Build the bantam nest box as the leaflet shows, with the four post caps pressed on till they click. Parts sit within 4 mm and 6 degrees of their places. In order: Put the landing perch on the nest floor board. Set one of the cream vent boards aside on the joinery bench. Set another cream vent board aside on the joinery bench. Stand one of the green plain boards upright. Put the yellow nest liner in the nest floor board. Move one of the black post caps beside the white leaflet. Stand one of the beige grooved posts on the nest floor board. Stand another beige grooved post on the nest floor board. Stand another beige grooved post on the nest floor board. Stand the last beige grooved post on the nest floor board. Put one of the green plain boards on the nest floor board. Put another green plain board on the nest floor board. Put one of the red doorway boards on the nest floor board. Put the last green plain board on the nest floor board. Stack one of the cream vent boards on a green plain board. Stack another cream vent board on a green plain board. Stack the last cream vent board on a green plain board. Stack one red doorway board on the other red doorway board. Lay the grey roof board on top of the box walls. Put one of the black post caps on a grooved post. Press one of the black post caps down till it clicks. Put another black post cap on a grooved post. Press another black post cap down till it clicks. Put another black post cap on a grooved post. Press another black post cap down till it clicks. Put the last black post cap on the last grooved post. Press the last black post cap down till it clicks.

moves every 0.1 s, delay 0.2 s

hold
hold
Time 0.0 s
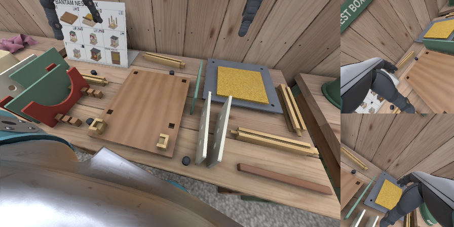C556 R546522328500600500544500590096t515488623i523605624m506606625e589495260 L445529339500600500456500410096t515512623i523394624m506394625e383526293 E526556

Li501500500
Li502500500m501500500
Li502500500m502500500
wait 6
Ri501500500
Ri502500500m501500500
Rm502500500
Rm502500500
hold
Ri501500500
hold
hold
R500496499e500505504 L500497499
R499488499e498510510 L499489499e498486495
R499481499e495509512 L499481499e496473490
R499477499e492505511 L500476499e495465487
R500480500e491505509 L500478499e495465486
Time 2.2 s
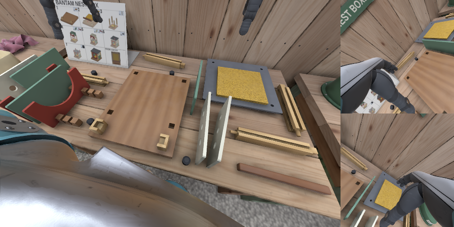C556 R546521328500600500544500590096t515488623i524605624m506606625e589499262 L445528339500600500456500410096t515512623i523394624m506394625e383525292 E526556

R501486501e490509509 L501485501e496471488
R501495502e490515510 L501493503e498481491
Re493512507 L501499502e499493496
R500501501
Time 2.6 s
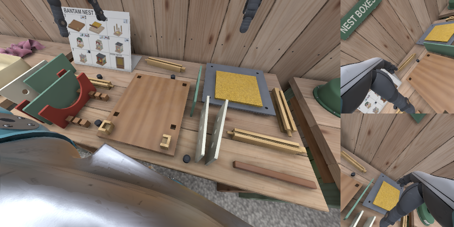C556 R548522332500600500544500590096t515488623i524605624m506606625e587510270 L447529342500600500456500410096t515512623i523394624m506394625e383520291 E526556

hold
hold
B502497503
B507488514
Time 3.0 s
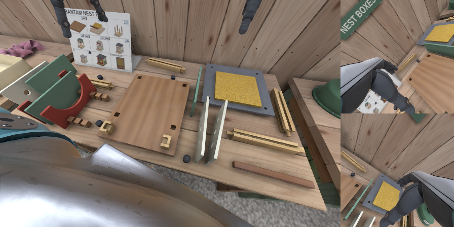C556 R548523332500600500544500590096t515488623i524605624m506606625e585514272 L447529343500600500456500410096t515512623i523394624m506394625e383518290 E526556

B516474530
B524463543
B527457549
B527458548
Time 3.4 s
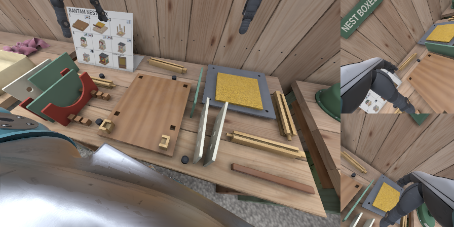C556 R548522332500600500544500590096t515488623i524605624m506606625e586514272 L447529343500600500456500410096t515512623i523394624m506394625e384519290 E526556

B523465541
B515476528
B506490512
hold
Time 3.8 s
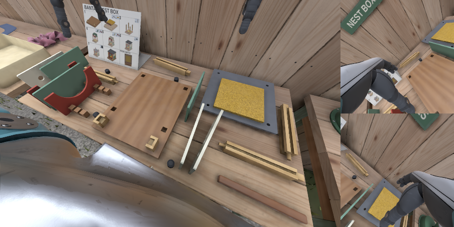C556 R548523332500600500544500590096t515488623i524605624m506606625e584514272 L447529343500600500456500410096t515512623i523394624m506394625e382519290 E526556

hold
hold
hold
hold
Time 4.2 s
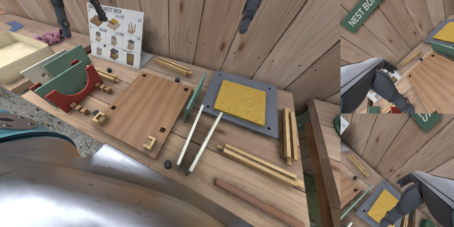C556 R548522332500600500544500590096t515488623i524605624m506606625e585514272 L447529343500600500456500410096t515512623i523394624m506394625e383519290 E526556

hold
hold
hold
B499501500
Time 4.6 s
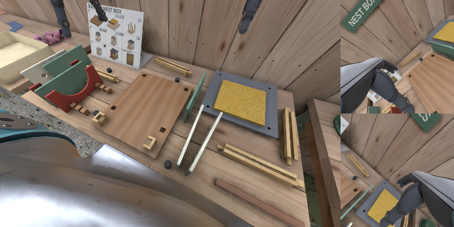C556 R548523332500600500544500590096t515488623i524605624m506606625e585514272 L447529343500600500456500410096t515512623i523394624m506394625e383519290 E526556

B495504500
B486511500
B476520500
B467527500
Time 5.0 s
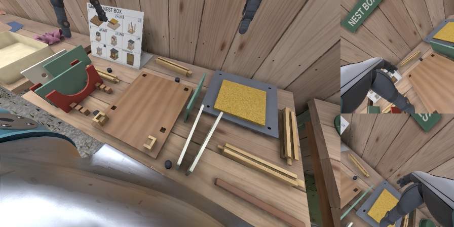C556 R548523332500600500544500590096t515488623i524605624m506606625e585514272 L447529343500600500456500410096t515512623i523394624m506394625e382518289 E526556

B460533501
B454537501
B452540500
B451540500
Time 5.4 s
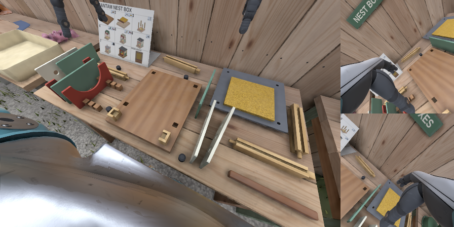C556 R548523332500600500544500590096t515488623i524605624m506606625e585514272 L447529343500600500456500410096t515512623i523394624m506394625e382518290 E526556

B453539501
B456535501
B462531500
B469525500
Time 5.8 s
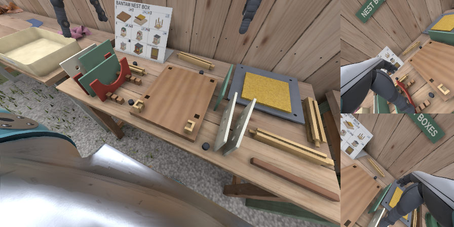C556 R548523332500600500544500590096t515488623i524605624m506606625e585514272 L447529343500600500456500410096t515512623i523394624m506394625e383519290 E526556

B478518500
B488510500
hold
hold
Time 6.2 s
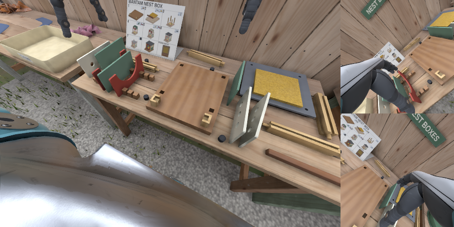C556 R548522332500600500544500590096t515488623i524605624m506606625e586514272 L447529343500600500456500410096t515512623i523394624m506394625e383519290 E526556

hold
hold
hold
hold
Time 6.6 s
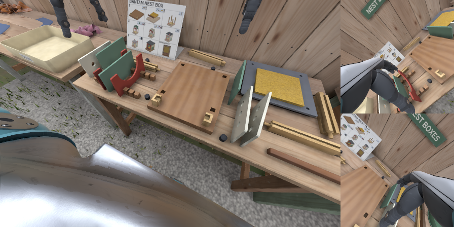C556 R548523332500600500544500590096t515488623i524605624m506606625e585514272 L447529343500600500456500410096t515512623i523394624m506394625e382519290 E526556

hold
E493499
E472495
E440489
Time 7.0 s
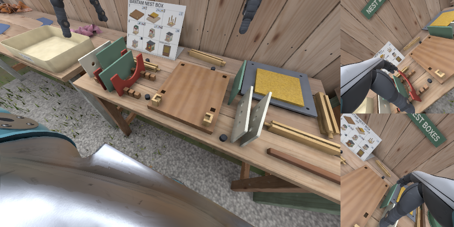C556 R548523332500600500544500590096t515488623i524605624m506606625e585514272 L447529343500600500456500410096t515512623i523394624m506394625e383518290 E526556

E407483
E384479
E377478
E386479
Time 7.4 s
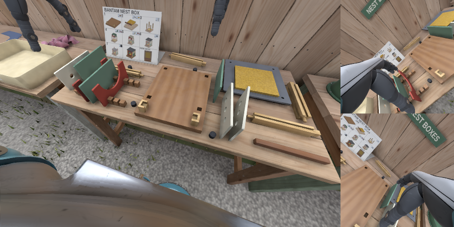C554 R526523338500600500525500597096t515488623i524605624m506606625e575515287 L426530328500600500475500403096t515512623i523394624m506394625e373519263 E514554

E412484
E447490
hold
hold
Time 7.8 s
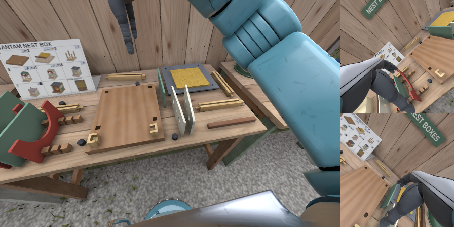C548 R473525335500600500476500597096t515488623i524605624m506606625e540517313 L389532278500600500524500403096t515512623i523394624m506394625e374521196 E486549

hold
hold
hold
hold
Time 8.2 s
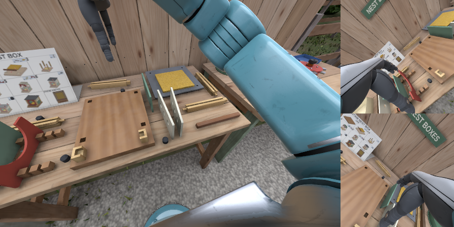C547 R464525332500600500467500595096t515488623i524605624m506606625e533517315 L385532268500600500533500405096t515512623i523394624m506394625e377521185 E481548

R509506501500500501500t500503501i500494501m500497500e514504506
R520513503500500502500t500508501i500488501m500491500e526504511
R532522505499500503500t500511501i500486501m500488500e543507515
R540527506498500503500t500512500i500488500m500488500e556506514
R545530506498500503500t500511500i500489500m500488500e565505510
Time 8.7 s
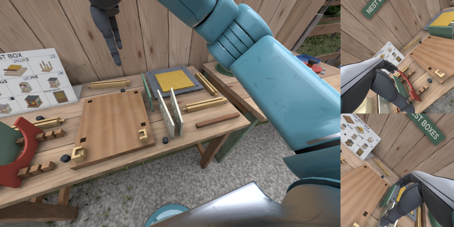C547 R469529333498600500467499595089t515494624i524596626m506600625e538518318 L385532268500600500533500405096t515512623i523394624m506394625e377522185 E481548

R546530506498500504500t500512500i500489500m500488500e566504504
R546531506498500504500t500512500i500496500m500488500e563513500
R546531506498501504500t500505500i500495500m500495500e558520496
R546531507498501503500t500504500m500496500
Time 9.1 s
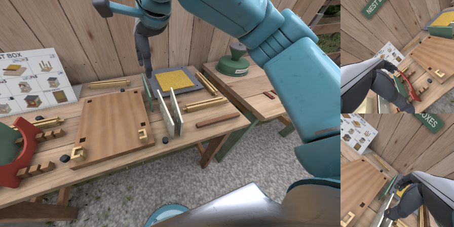C547 R487541335492600498468499595060t515508624i524582626m506585625e564520322 L385531268500600500533500405096t515512623i523394624m506394625e378521184 E481548

R546532507498500503500t500499500i500499500m500499500
R546531507498500504500t500509499i500496499m500494499
R546531506498500504500t500501500i500499500m500499500
R546531506499500503500t500506500i500497500m500497500
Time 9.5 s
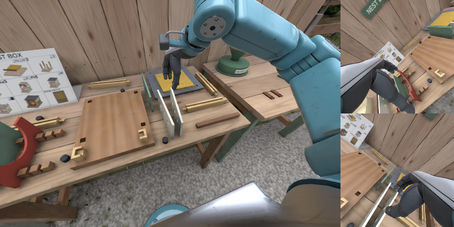C547 R506555338487599496468500595052t515513624i524579626m506580625e587530319 L385532268500600500533500405096t515512623i523394624m506394625e377522185 E481548

R546531506499501503500t500498500i500501500m500501500
R546531507498501504500t500499500
R546531507498500504500i500502500
R546531507499500504500
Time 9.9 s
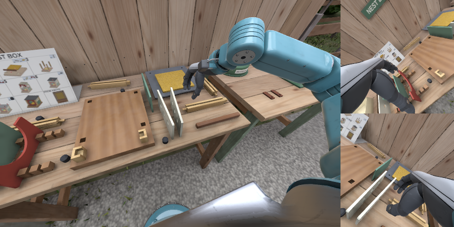C547 R525568340481598494469500595045t515517624i524577625m506577625e610539306 L385532268500600500533500405096t515512623i523394624m506394625e377522185 E481548

R546531506499500504500
R546531506499501504500
R546531506498501503500
R546531507499500503500
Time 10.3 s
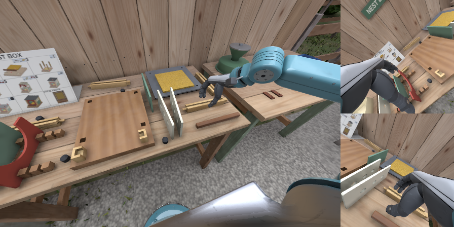C547 R545581343475597492469500595048t515516624i524578625m506578625e626540288 L385532268500600500533500405096t515512623i523394624m506394625e377521185 E481548

R545531507499500504500
R541532506499501504500
R536532505499501503500
R524529503499500502500
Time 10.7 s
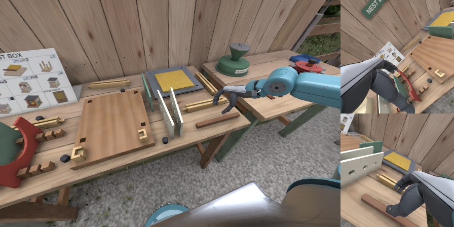C547 R563594346470595490469500595048t515516624i524578625m506578625e632535274 L385532268500600500533500405096t515512623i523394624m506394625e377521185 E481548

R512523501
R503513499
hold
R500500500
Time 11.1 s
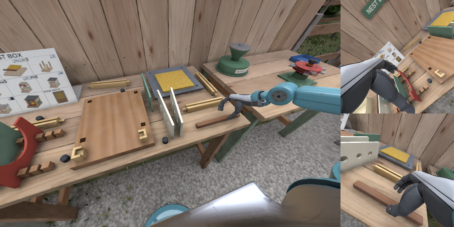C547 R572605346468594489469500595048t515516624i524578625m506578625e633535272 L385532268500600500533500405096t515512623i523394624m506394625e377521185 E481548

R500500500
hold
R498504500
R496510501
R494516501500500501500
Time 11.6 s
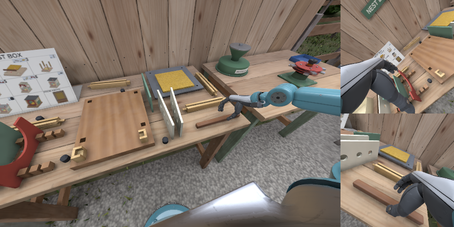C547 R572606346468594489469500595048t515516624i524578625m506578625e633535272 L385532268500600500533500405096t515512623i523394624m506394625e377521185 E481548

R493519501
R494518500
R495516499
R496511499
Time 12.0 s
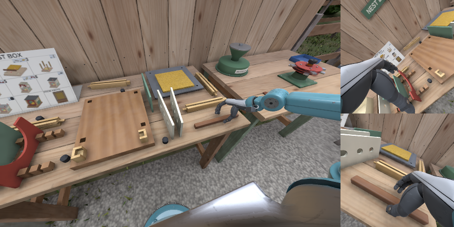C547 R569612347467594489469500595048t515516624i524578625m506578625e632537275 L385532268500600500533500405096t515512623i523394624m506394625e377521185 E481548

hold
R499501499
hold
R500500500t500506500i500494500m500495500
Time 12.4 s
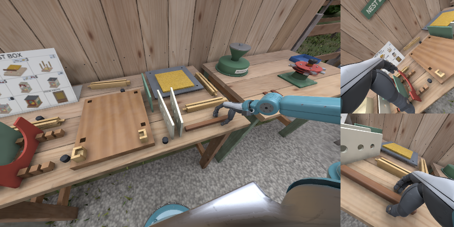C547 R568616346467594489469500595048t515516624i524578625m506578625e631539277 L385532268500600500533500405096t515512623i523394624m506394625e377521185 E481548

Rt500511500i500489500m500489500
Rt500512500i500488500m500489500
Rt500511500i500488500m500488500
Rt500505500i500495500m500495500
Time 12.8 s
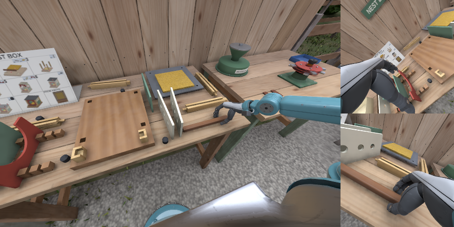C547 R568616346467594489469500595033t515523624i524571625m506571625e631539277 L385532268500600500533500405096t515512623i523394624m506394625e377521185 E481548

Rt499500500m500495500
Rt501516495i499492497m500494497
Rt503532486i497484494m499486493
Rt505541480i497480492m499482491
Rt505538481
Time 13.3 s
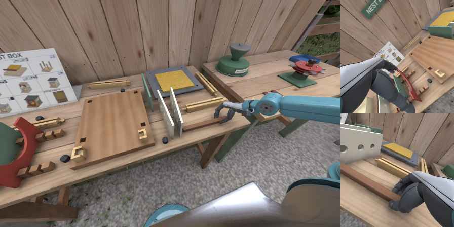C547 R568616346467594489469500595019t515529624i524563625m506563625e631539277 L385532268500600500533500405096t515512623i523394624m506394625e377521185 E481548

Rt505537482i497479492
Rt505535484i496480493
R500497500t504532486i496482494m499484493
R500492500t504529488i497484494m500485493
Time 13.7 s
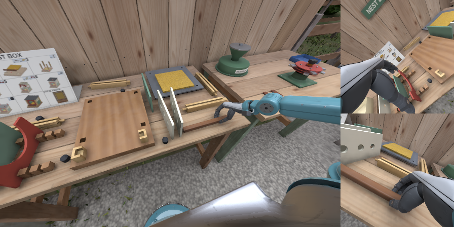C547 R568616346467594489469500595018t515531624i525563625m506563625e631539277 L385532268500600500533500405096t515512623i523394624m506394625e377521185 E481548

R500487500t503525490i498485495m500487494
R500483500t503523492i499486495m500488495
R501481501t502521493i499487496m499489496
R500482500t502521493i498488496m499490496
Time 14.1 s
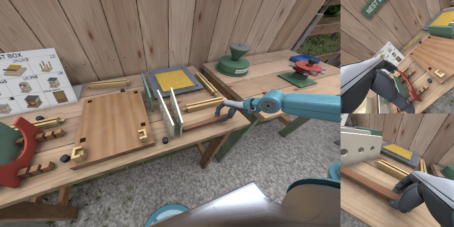C547 R568612346467594489469500595018t515530624i523563626m506563625e632538276 L385532268500600500533500405096t515512623i523394624m506394625e377521185 E481548

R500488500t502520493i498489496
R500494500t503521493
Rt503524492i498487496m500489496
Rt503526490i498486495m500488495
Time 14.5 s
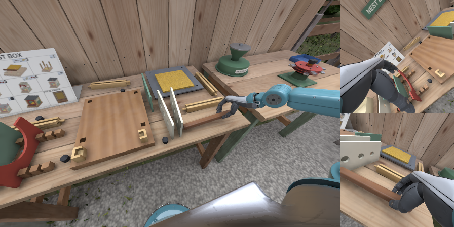C547 R568606346467594490469500595019t515530624i524563625m506563625e632536274 L385532268500600500533500405096t515512623i523394624m506394625e377521185 E481548

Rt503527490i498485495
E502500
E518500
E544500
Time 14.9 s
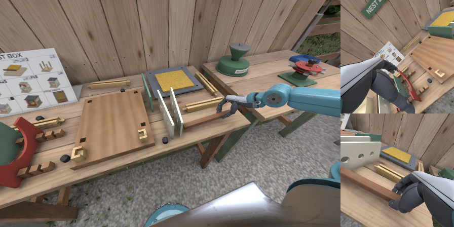C547 R568606346467594490469500595018t515530624i524563626m506563625e632536274 L385532268500600500533500405096t515512623i523394624m506394625e377521185 E481548

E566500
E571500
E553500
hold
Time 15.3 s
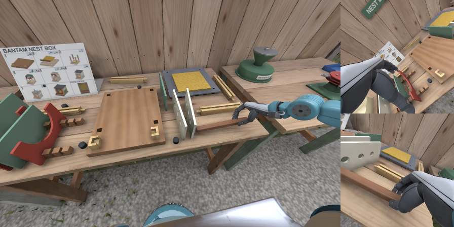C547 R589606332466594496487500599018t515530624i524563625m506563625e638536249 L394532289500600500515500401096t515512623i523394624m506394625e371521209 E492548

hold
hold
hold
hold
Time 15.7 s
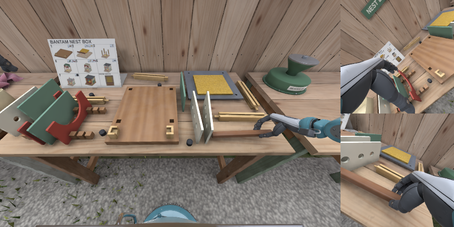C547 R602606320466594501502500600018t515530624i524563625m506563625e640536230 L404532304500600500501500400096t515512623i523394624m506394625e370521228 E500548

hold
R500489500
R499477500
R493464500t504525491i498487495
R485457500
R473458501499500500500
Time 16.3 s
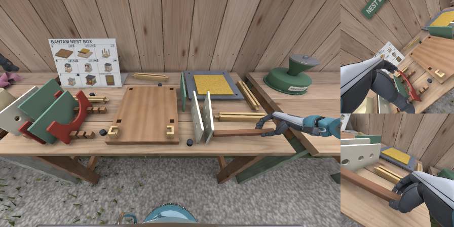C547 R602602319466594501502500600018t515530624i524563625m506563625e640535229 L404532304500600500500500400096t515512623i523394624m506394625e370521228 E500548

R463465501
R454475501499500501500
R449483501
R447490501499500501500
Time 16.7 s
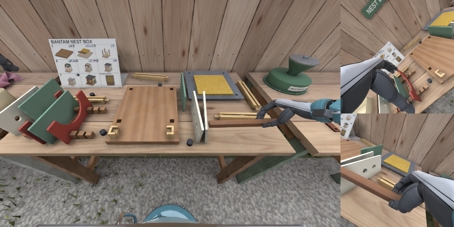C547 R592585320466594500502501600018t515530624i524563625m506563625e640534230 L404532304500600500500500400096t515512623i523394624m506394625e370521228 E500548

R446495501e494515541
R446497501e489514546
R446497501499500500500e484513551
R446499500
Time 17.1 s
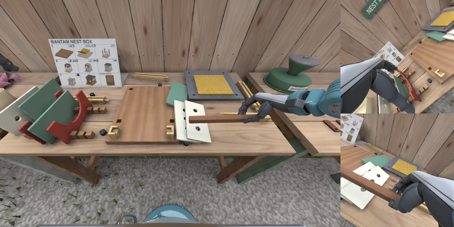C547 R570580320465594499502502600018t515530624i525563625m506563625e638540243 L404532304500600500500500400096t515512623i523394624m506394625e370521228 E500548

R446499501
R445499501
R445499501499500501500
R446500500e457507548
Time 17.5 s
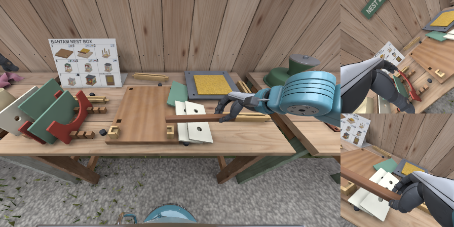C547 R548579320466594498502503600018t516530624i525563625m506563625e630546265 L404532304500600500500500400096t515512623i523394624m506394625e370521228 E500548

R446501500e453504544
R446501501500500500500e450503540
R446501501499500500500e447503535
R446501501e446503529
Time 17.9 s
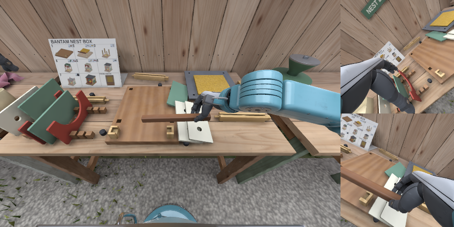C547 R525579320465594497502504600018t516530624i525563625m506563625e612549286 L404532304500600500500500400096t515512623i523394624m506394625e370521228 E500548

R446502500499501501500e446502524
R446503500e446501519
R446503501e446500514
R446505501e447502509
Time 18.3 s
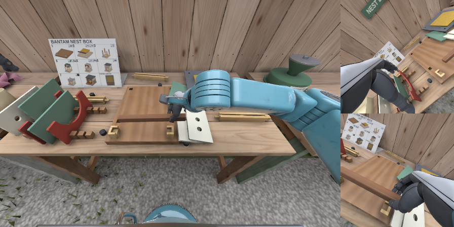C547 R502580320466594496503506600018t516530624i525563625m506563625e590550299 L404532304500600500500500400096t515512623i523394624m506394625e370521228 E500548

R449510500499500501500e451503505
R462522500
R477531501
R491532501
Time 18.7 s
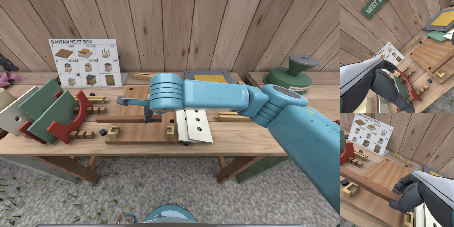C547 R480583321465594495504507600018t516530624i525563625m506563625e567551303 L404532304500600500500500400096t515512623i523394624m506394625e370521228 E500548

R498526500
R500515500
hold
hold
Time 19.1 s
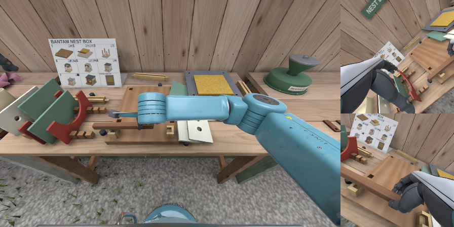C547 R473595321465593494503507600018t516530624i525563625m506563625e562557302 L404532304500600500500500400096t515512623i523394624m506394625e370521228 E500548

R501500500500500500500
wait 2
R500501499502499501500
R500502499504499501500
R500503499504499501500
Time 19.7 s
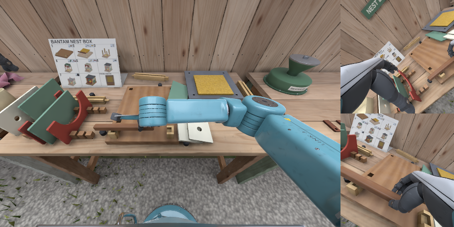C547 R473596321465594495504507600018t516530624i525563625m506563625e563558301 L404532304500600500500500400096t515512623i523394624m506394625e370521228 E500548

R500502499504499502500
hold
hold
R500500500
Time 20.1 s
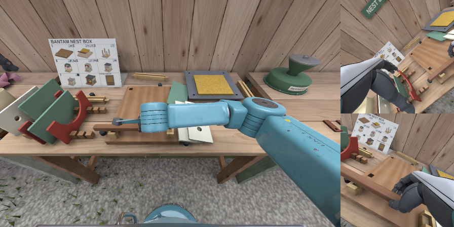C547 R473597321463593499502502600018t516530624i525563625m506563625e564559301 L404532304500600500500500400096t515512623i523394624m506394625e370521228 E500548

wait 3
R499500500502500500500
R499499499504499500500
R498499499505499500500
R498499499505500501500
